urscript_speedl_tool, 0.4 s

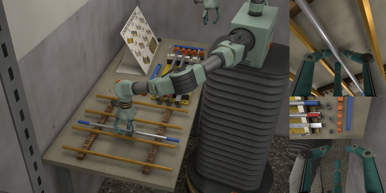R 389 885 2012, 0 100 0, 73 0 68, 46, tips 0 -31 147, 27 16 146, -27 16 147. L -88 1095 1244, 0 100 0, 28 0 96, 36, tips 0 26 147, 23 -13 146, -22 -13 146. Base. Camera 1119, 0 58 81, 100 0 0

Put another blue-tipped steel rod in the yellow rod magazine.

speedl(in_tool([0.000, 0.000, 0.000, 0.00, 0.00, 0.00]), a=5) # right
rq_move(172) # right
set_thumb([0.000, 0.000, 0.000]) # right
set_index([0.000, 0.000, 0.000]) # right
set_middle([0.000, 0.000, 0.000]) # right
speedl(in_tool([0.001, 0.000, 0.002, 0.00, 0.00, 0.00]), a=5) # left
rq_move(204) # left
set_thumb([0.000, -0.011, 0.002]) # left
set_index([-0.008, 0.004, 0.000]) # left
set_middle([0.008, 0.005, 0.000]) # left
set_base([0.000, 0.000, 0.000])
